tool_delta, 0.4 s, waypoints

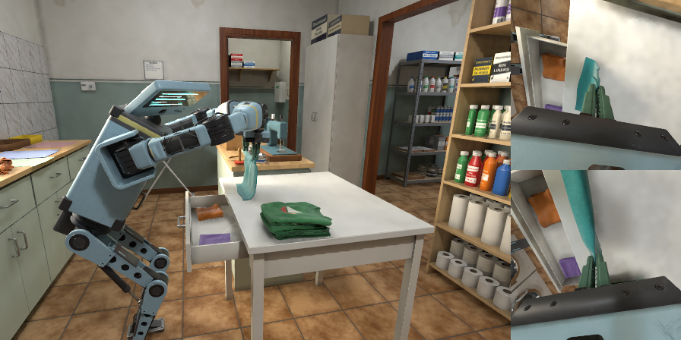R 1 269 1292, -5 100 -2, 97 5 24, 4. L -50 268 1514, -4 100 -2, 97 4 23, 4. Base. Camera 1291, 0 25 97, 100 -1 0

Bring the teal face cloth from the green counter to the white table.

R501597598494501500501 L501597599494500500502 B500500500
